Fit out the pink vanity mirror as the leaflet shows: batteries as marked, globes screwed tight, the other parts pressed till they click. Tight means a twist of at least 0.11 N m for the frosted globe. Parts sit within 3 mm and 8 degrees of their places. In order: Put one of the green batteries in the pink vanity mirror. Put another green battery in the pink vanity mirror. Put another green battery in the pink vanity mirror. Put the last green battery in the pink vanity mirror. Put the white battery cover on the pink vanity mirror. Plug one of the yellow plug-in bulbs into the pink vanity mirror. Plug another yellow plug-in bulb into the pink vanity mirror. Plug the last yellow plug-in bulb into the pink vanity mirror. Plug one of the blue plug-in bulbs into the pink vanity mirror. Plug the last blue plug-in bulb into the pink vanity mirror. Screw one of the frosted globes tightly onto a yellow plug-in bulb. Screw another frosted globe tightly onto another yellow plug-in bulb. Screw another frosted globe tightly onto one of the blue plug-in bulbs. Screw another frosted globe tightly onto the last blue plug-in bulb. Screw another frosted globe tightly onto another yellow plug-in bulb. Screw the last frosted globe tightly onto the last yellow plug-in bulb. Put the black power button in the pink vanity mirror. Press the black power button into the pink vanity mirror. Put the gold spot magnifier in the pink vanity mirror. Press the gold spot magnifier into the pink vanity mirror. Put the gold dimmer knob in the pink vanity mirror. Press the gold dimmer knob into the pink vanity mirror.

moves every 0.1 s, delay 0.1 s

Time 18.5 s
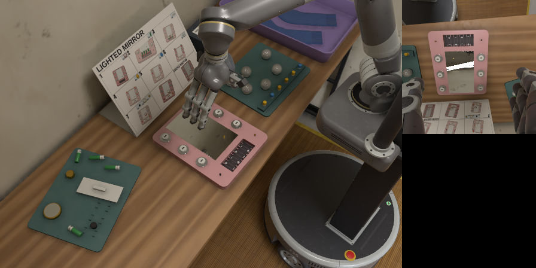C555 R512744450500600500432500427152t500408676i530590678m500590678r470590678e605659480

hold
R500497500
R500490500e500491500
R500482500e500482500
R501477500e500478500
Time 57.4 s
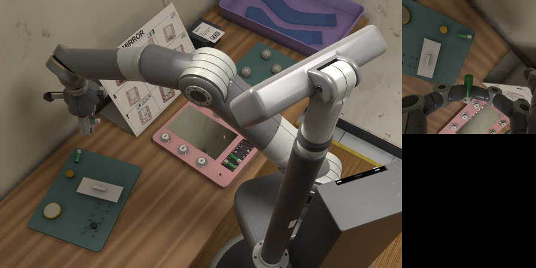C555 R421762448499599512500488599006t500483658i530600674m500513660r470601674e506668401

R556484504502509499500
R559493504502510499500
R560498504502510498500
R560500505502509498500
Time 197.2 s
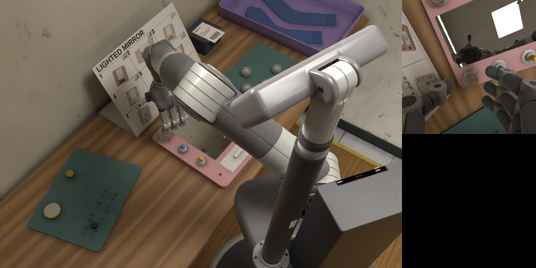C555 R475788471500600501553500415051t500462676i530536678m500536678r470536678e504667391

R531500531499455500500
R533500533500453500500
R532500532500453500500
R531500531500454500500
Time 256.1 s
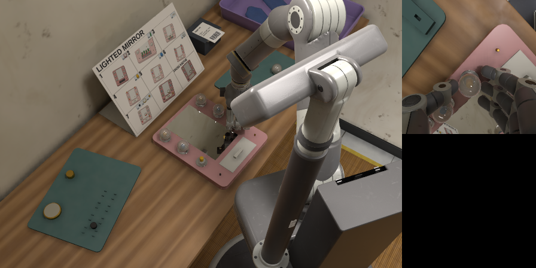C555 R534804480500600499501499400036t500471675i530527677m500530678r470527677e565654432

R501500499500509500500t500512497i500495499m500491498r500495499
R501500499501521500500m500490498r500496499
R501500499501535500500i500497500
R501500499500548500500t500511497i500498500m500489498r500497500
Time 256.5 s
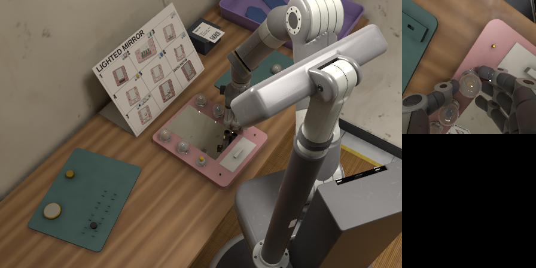C555 R534804481500600500478500402035t500472675i530523676m500530678r470523676e564654432

R501500498500555500500i500498500
R501500498500558500500t500512497m500488497
R501500498500557500500m500487497
R500501498500557499500
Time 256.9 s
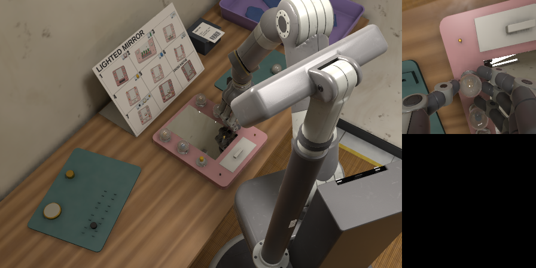C555 R535804480500600500413500450034t500473675i530521676m500530678r470520676e558653429

R500501498500557499500
R499500498500557500500
R499500498500557500500e480501492
R499501499500558500500
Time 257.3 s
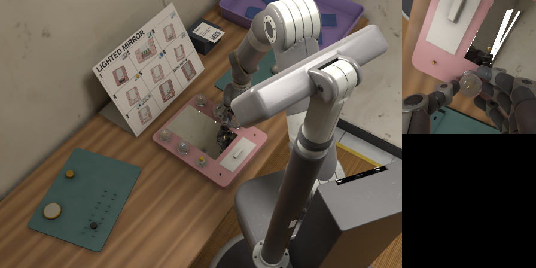C555 R535804480500600500406500533034t500473676i530521676m500531678r470520676e551653427

R498501499500558500500t500512496i500499500m500486497r500499500
R499500499500557500500
R498501500500556500500
R498501500500556500500
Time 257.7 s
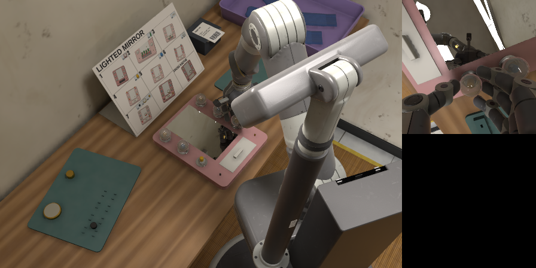C555 R535804479500600500465500594034t500473676i530520676m500531679r470520676e543654423

R499500500500557500500e476506491
R499501501500556500500
R500501501500556500500
R500500501500556500500
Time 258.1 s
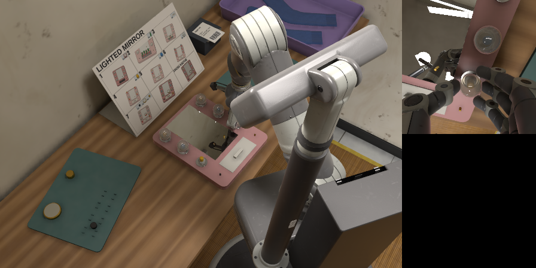C555 R534804479500600500549500587034t500473676i530520676m500531679r470519676e533656420

R500501501499556500500
R501501501500556500500
R501501501500556500500
R501501501500556500500e470518490
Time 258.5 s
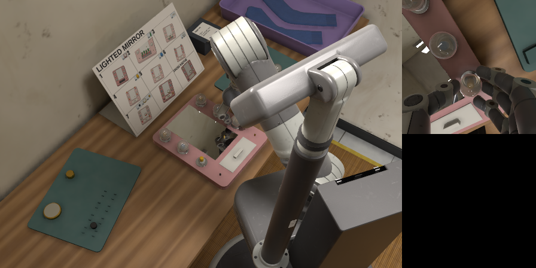C555 R534804480500600500598500519034t500473676i530520676m500531679r470519676e523660416

R502501501500556500500
R502501501500557500500
R502501500499557500500
R502501500499556500500
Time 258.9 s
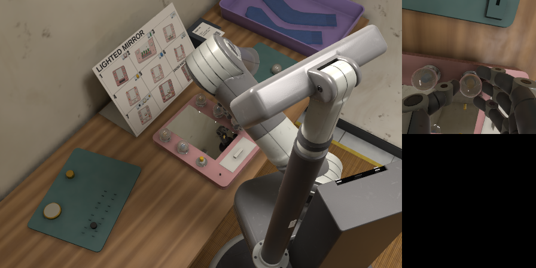C555 R534804480500600500577500437034t500473676i530520676m500530679r470519676e510668411

R502501500500556500500
R502501499500556500500
R502501499500547500500
R501501499500534500500
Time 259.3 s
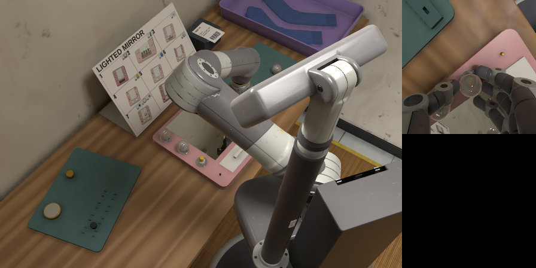C555 R534804481500600500504500400034t500473676i530520676m500531679r470519676e498679407

R501500499500520500500i500499500m500485496r500499500
hold
R504501498
hold
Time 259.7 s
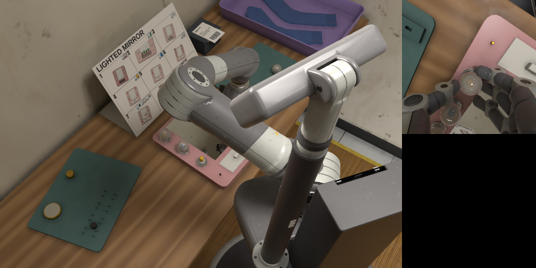C555 R533804481500600501480501402034t500473676i530519676m500531679r470519676e494684405

Rt500510497m500486496
R504500498t500505499m500494499
Rt500499500m500501500
R504500498t500498500i500502500m500502500r500502500
Rt500497500i500504500m500503500r500504500
Rt500497500i500505500m500504500r500505500
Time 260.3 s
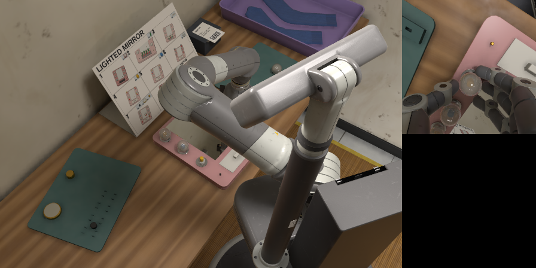C555 R534804481500600501480501402039t500471676i530520676m500533679r470519676e494684405

R502500499t500493500i500510501m500506500r500511501
R500500499t500493499i500510501m500502499r500511501
Ri500509501m500499499r500509501
Rt500498500i500505501m500497499r500505501
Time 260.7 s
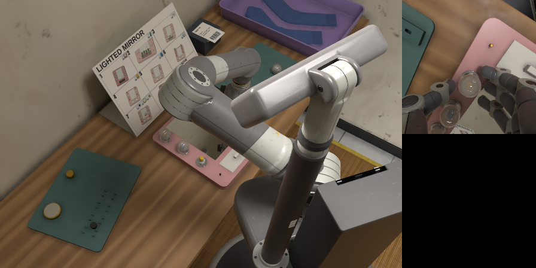C555 R534804480500600500480500402049t500464676i530530677m500537679r470530677e494684405

R500499500i500503501r500503501
R500496500
R500491500
R500480500
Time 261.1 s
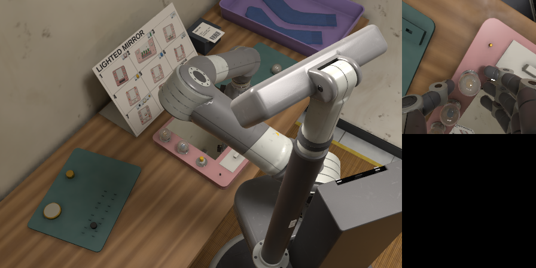C555 R534803480500600500480500402048t500463676i530533678m500535678r470533678e494684405

R501471502500499500500t500498500i500503500m500502500r500503500
R505468507500494500500
R510473515499486500500
R516485525499476500500
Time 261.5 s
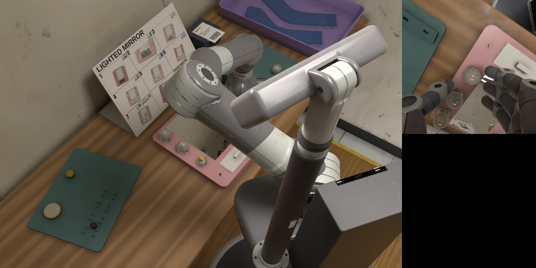C555 R536790482500600501487501401051t500462676i530536678m500536678r470536678e498677402

R522496535500468500500
R527500542500461500500
R530500546500456500500
R531500547500454500500
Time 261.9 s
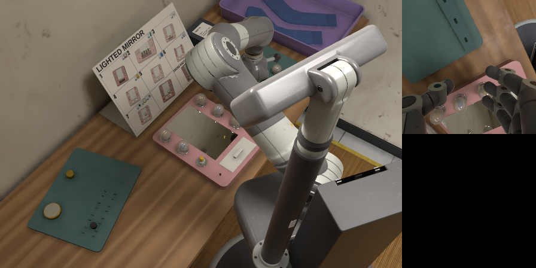C555 R546788499500600499539499408052t500462676i530536678m500536678r470536678e510671417

R531500548501453500500
R532500550501452500500
R533499551501451501500
R534500551501450501500
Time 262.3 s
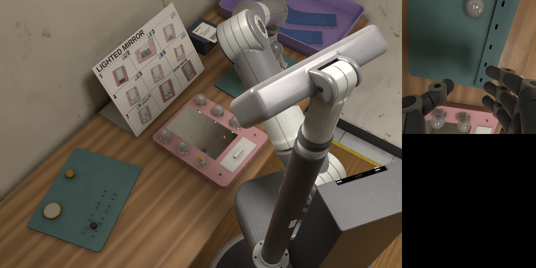C555 R560788520501600499591499458052t500461676i530536678m500536678r470536678e527672437

R534500551501451500500
R529500545501457500500
R524501538501464501500
R517503527501473501500
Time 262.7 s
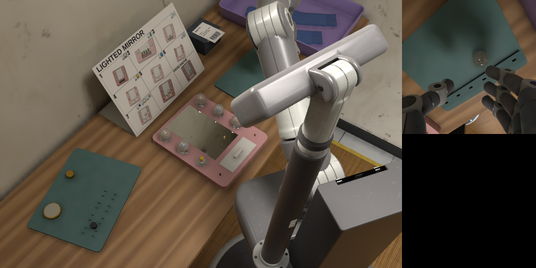C555 R574788541501600499597500526052t500461676i530536678m500536678r470536678e545679454

R511506517501483500500
R504505508501492500500
R499502502
R498500500501500500500
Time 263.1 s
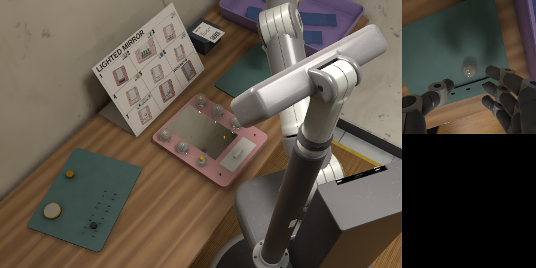C555 R578790548500600499588500547052t500461676i530536678m500536678r470536678e553684460

R499500499
hold
hold
R500505500
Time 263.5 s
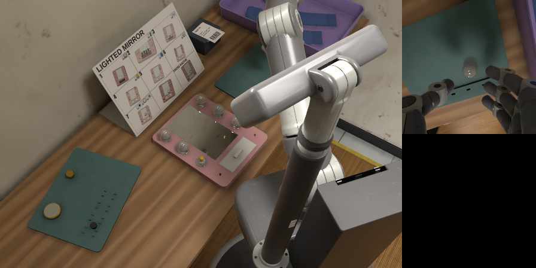C555 R578790548500600500588500547052t500461676i530536678m500536678r470536678e553684459

R500512501
R501521501
R501527500
R500529500
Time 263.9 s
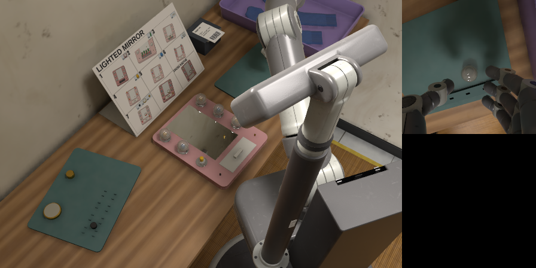C555 R578796548500600500588500547052t500461676i530536678m500536678r470536678e553686461

R500526500
R500520500
R500514500t500503500i500497500m500497500r500497500e497508503
R500508499t500512500i500488500m500488500r500488500e497505502
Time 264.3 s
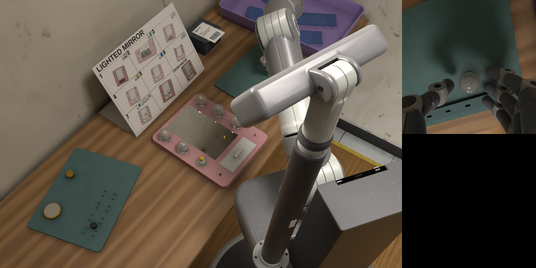C555 R578807548500600500588500547052t500462676i530536678m500536678r470536678e553692464

R500504500r500488500
R501501500t500508500i500493500m500493500r500494500
R500501500500499500500t500502499i500501499m500499499r500501499
R500501500t500504498i500501499m500498498r500501499
